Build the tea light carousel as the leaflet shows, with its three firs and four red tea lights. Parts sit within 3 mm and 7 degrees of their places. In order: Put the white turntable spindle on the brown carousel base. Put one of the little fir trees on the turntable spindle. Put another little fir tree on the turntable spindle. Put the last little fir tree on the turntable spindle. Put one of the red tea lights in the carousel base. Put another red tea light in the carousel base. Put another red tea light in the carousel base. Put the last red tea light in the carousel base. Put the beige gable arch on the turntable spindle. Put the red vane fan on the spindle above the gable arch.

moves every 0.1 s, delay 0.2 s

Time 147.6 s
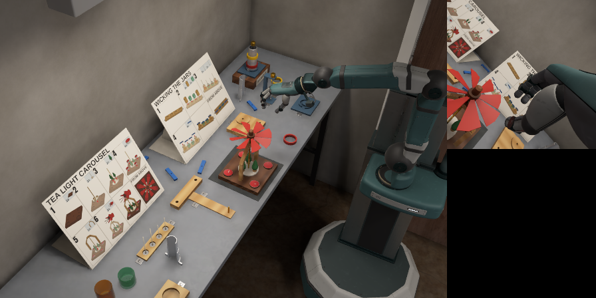C544 R547793609471595509409469528036t515522625i524572625m506572625e673740574

hold
hold
hold
hold
hold
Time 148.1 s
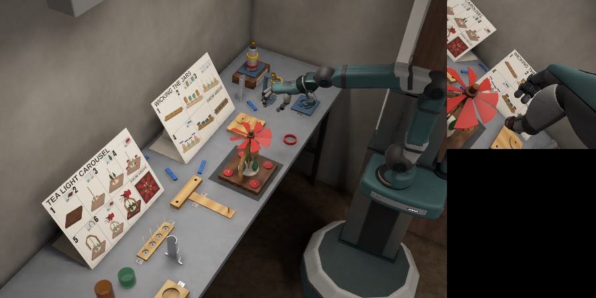C544 R548792610471595510409469529036t515522625i524572625m506572625e674740574

hold
hold
hold
hold
hold
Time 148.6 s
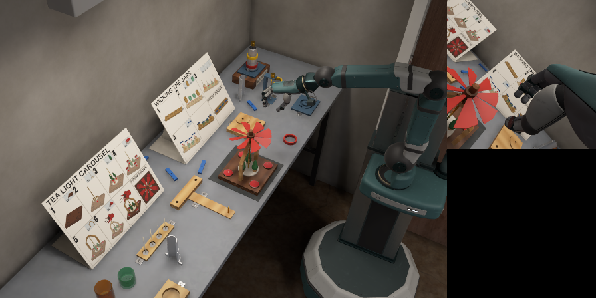C544 R548792610471595510409469529036t515522625i524572625m506572625e674740574

done
